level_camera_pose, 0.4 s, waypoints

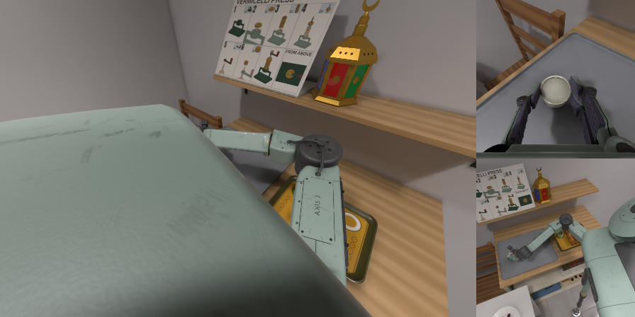R -132 466 616, 2 67 74, 100 0 -2, 50. Base. Head 58 42. Camera 515, 0 68 74, 100 0 0
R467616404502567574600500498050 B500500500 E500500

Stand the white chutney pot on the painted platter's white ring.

R481606396502567574600500498047
